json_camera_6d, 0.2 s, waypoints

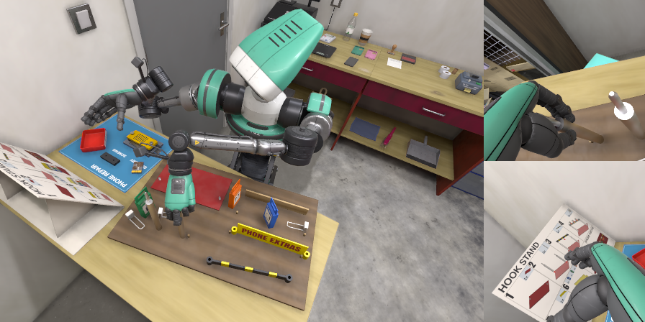R -413 -114 725, -27 91 -31, -96 -23 17, 96, tips 15 -12 123, 21 106 124, 4 106 125, -13 107 122, -28 104 102. L -186 152 702, -9 65 75, -5 -76 65, 10, tips 15 -33 124, 24 -56 125, 7 -60 125, -10 -41 57, -21 -41 52. Base. Camera 808, 8 -65 -75
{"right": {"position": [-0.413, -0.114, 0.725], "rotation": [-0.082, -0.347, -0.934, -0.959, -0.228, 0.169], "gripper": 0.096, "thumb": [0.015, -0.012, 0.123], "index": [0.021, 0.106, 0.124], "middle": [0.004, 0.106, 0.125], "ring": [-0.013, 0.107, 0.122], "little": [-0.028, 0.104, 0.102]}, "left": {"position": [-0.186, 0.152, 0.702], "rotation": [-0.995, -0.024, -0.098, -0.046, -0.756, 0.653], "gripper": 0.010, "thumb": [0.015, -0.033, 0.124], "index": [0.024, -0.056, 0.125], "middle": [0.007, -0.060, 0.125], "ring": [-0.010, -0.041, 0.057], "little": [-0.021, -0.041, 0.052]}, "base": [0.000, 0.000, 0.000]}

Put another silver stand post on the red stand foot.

{"right": {"position": [-0.413, -0.114, 0.725], "rotation": [-0.081, -0.349, -0.934, -0.959, -0.228, 0.168], "gripper": 0.096, "thumb": [0.015, -0.012, 0.123], "index": [0.021, 0.106, 0.124], "middle": [0.004, 0.106, 0.125], "ring": [-0.013, 0.107, 0.122], "little": [-0.028, 0.104, 0.102]}, "left": {"position": [-0.183, 0.141, 0.692], "rotation": [-0.995, -0.020, -0.100, -0.050, -0.756, 0.653], "gripper": 0.000, "thumb": [0.017, -0.053, 0.117], "index": [0.022, -0.045, 0.121], "middle": [0.006, -0.050, 0.120], "ring": [-0.011, -0.042, 0.056], "little": [-0.021, -0.041, 0.051]}, "base": [0.000, 0.000, 0.000]}
